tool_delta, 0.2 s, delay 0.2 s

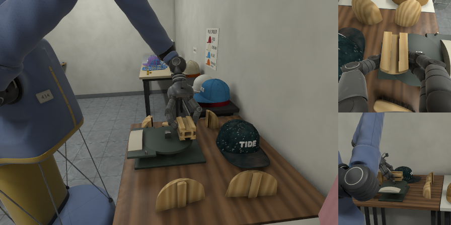R 50 352 640, 6 77 -64, -99 0 -10, 52, tips 0 -38 176, 15 37 178, -15 37 178. Base. Camera 469, -1 42 91, 100 3 0

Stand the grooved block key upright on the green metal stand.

R544518455500487500485t500522494i500482496m500481496 B500500500
